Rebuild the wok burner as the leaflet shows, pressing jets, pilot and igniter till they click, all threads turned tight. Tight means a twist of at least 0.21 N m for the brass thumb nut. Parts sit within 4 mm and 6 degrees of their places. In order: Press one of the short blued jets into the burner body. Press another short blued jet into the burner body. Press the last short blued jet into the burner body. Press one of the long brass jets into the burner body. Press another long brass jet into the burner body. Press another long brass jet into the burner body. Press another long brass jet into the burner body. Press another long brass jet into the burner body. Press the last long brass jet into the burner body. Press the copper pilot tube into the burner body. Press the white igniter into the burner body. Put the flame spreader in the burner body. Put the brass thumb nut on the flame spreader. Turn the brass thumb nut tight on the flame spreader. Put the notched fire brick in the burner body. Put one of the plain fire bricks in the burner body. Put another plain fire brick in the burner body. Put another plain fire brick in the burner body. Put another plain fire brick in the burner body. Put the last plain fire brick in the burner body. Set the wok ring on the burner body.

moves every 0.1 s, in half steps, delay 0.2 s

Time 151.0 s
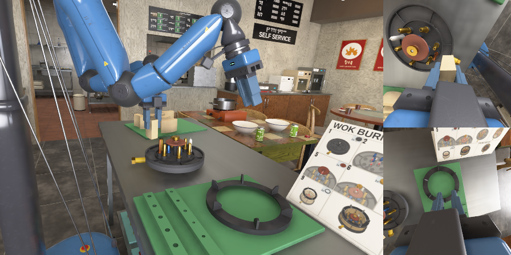C515 R537520396541591496541478411022e452517402 L461558457501600500419500442035e391521488

hold
hold
hold
L497512503
L499532499
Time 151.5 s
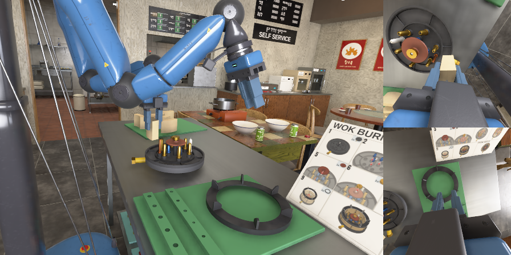C515 R538521395540591497541479411022e452517402 L462559456500600500419500442035e391521488

L499554499
L500568500
L497560503
L497538503
L497516503500498500500
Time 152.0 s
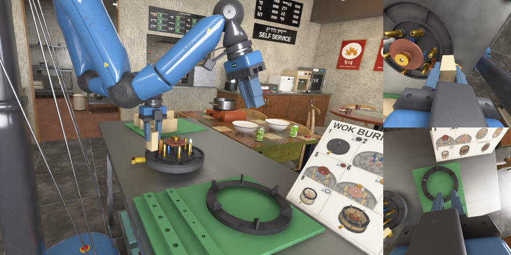C515 R538521394540591497541479411022e452517402 L461572456500600500419500442035e389521489

hold
hold
hold
hold
hold
